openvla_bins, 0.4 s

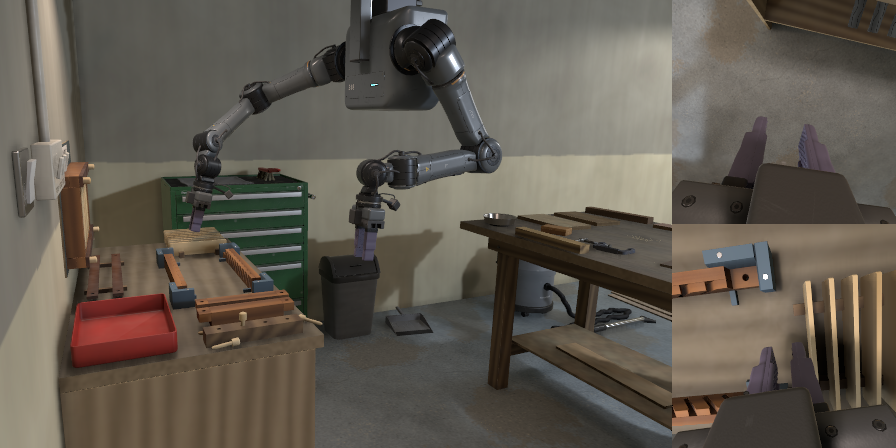R -470 12 1686, -23 97 8, -46 -18 87, 18. L 71 77 1307, -9 99 12, -43 -15 89, 35. Base. Camera 458, 2 -98 -20

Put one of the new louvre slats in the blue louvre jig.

128 128 128 128 128 128 48 128 128 128 128 128 128 94 127 125 119
